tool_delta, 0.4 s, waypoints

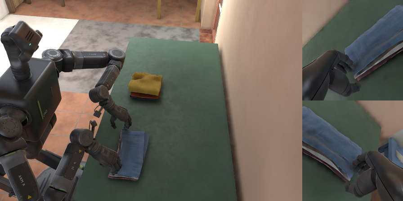R -164 1012 655, -8 100 0, 99 8 -12, 34, tips 15 22 124, 21 72 125, 4 71 125, -12 72 121, -28 73 109. L -136 1013 880, -8 100 1, -99 -8 12, 35, tips 15 -22 124, 21 -71 125, 4 -72 125, -13 -72 122, -27 -74 109. Base. Camera 1878, 1 68 73, 100 -2 0

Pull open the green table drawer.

R500501491501500500501t500500500i500501500m500500500r500500500l500500501 L500498491499500500501t500500500i500500500m500500500r500500500l500500500 B500500500
